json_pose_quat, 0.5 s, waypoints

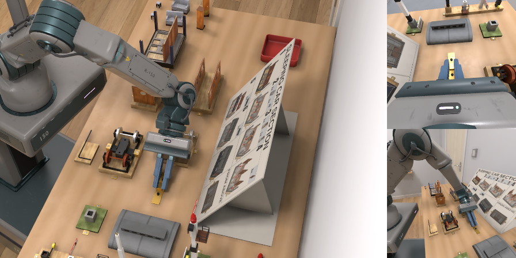R 586 -67 21, 26 -77 -58, -95 -32 0, 11. Camera 1103 -671 1190, -36 52 -77, 83 55 -1
{"arm": {"position": [0.586, -0.067, 0.021], "rotation": [0.268, 0.721, -0.518, 0.374], "gripper": 0.011}}

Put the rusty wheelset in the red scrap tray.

{"arm": {"gripper": 0.068}}
